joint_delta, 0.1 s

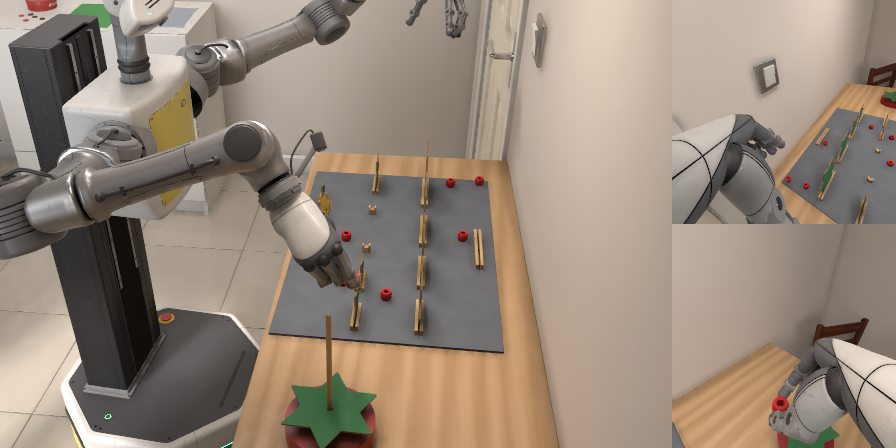R joints 81 103 -61 100 -104 75 -86, 603 -501 241, 43 24 -87, 46 -89 -2, 8, tips 16 34 134, 17 67 135, 7 49 67, -11 46 60. L joints 77 66 -18 81 106 -100 19, 639 331 350, -22 -37 -90, -86 52 0, 104, tips 9 10 133, 25 -112 135, 6 -113 135, -11 -113 131. Torso joints 531. Base. Camera 749 -1334 893, -16 82 -55, 98 19 -1

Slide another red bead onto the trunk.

R511512512460473558517492t501509497i501493498m500500500r500499500 Li500500500m500500500
